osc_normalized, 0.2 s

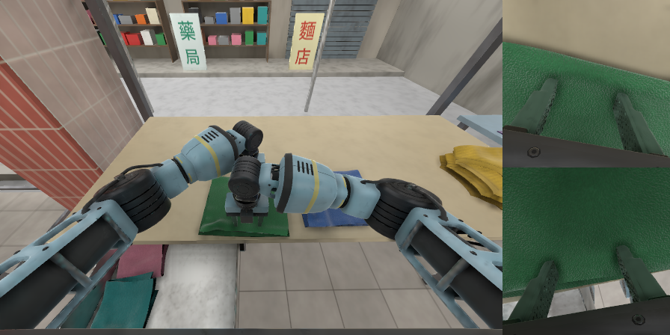R 447 10 827, 0 0 -100, -1 -100 0, 63. L 615 9 826, 3 -1 -100, 0 -100 1, 60. Base. Head 0 45. Camera 193 0 1318, 71 0 -71, 0 -100 0

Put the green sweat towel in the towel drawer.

[-0.001, 0.001, -0.020, 0.000, 0.000, 0.000, -0.14, 0.000, 0.000, -0.016, 0.000, 0.000, 0.000, -0.10, 0.000, 0.000, 0.000, 0.000, 0.000]
